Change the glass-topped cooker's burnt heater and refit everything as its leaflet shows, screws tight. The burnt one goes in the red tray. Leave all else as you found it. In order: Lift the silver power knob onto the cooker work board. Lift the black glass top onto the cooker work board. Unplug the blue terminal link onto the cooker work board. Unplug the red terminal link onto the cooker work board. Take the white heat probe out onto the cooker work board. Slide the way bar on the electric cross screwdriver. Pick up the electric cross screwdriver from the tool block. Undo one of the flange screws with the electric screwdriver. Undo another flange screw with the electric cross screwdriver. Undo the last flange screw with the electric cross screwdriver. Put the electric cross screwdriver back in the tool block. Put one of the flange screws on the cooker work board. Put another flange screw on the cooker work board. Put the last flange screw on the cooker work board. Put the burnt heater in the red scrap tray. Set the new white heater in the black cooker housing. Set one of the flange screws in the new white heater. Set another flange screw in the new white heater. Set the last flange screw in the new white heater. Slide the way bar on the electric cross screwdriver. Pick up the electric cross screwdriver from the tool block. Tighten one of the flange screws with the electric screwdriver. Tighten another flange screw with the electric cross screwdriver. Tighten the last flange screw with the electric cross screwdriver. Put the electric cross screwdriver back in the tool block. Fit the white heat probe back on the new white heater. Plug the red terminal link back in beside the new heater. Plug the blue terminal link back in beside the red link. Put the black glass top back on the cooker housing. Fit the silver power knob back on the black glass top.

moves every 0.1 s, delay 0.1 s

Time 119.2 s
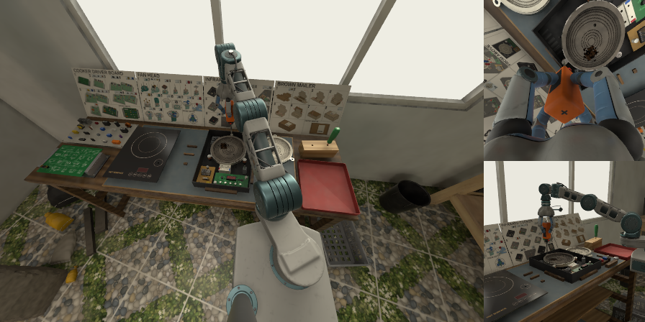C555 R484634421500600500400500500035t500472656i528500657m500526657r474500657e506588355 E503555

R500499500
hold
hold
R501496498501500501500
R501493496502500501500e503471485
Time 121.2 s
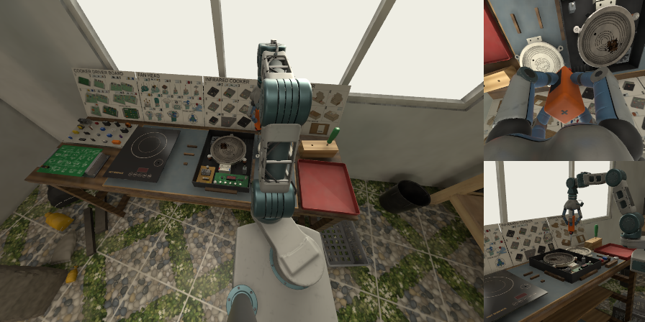C555 R524625396500600503461498592035t500472656i528500657m500526657r474500657e521554323 E503555

R544497481499538500500
R543497482499539500500
R542497484498539500500i457500470m500457469
R541497487499538500500
R541498489499538500500
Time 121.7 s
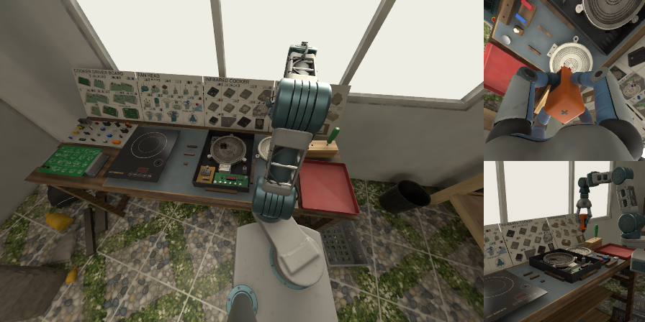C555 R547624386501600500531499595035t500472656i528500657m500526657r474500657e527551317 E503555

R540498491500539501500
R540498493500539500500
R540498494499538500500
R540499495499538500500
R542499498500538500500
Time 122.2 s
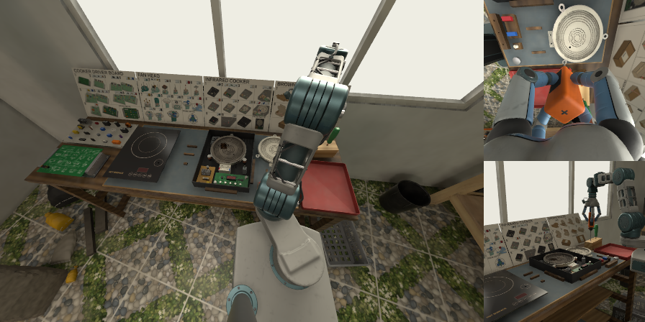C555 R570623382500600499589501545035t500472656i528500657m500526657r474500657e537552319 E503555

R545499503500537500500
R546499516500529500500
R545500528500519499500
R539503533500510499500
R530506531
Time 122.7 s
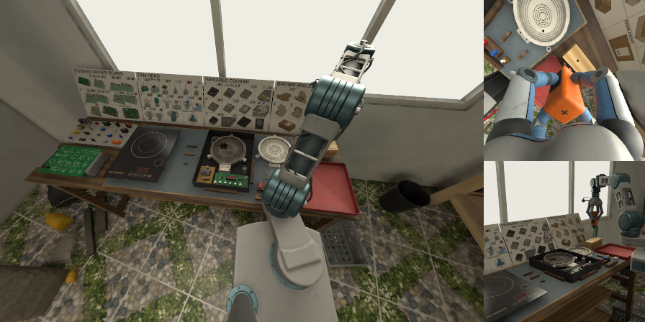C555 R591623390500600498600500502035t500472656i528500657m500526657r474500657e550557328 E503555

R518511521501500500500
R508515510
R501510503
R499503501
hold
